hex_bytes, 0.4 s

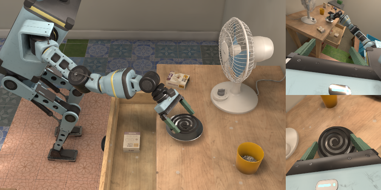R 157 1065 1022, 66 64 -41, -57 5 -82, 105. L -78 814 1780, 19 37 -91, -97 -6 -22, 110. Camera 2017, 0 67 74, 100 1 0

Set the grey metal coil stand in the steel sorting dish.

74E80D896800800800124800800800800800800000
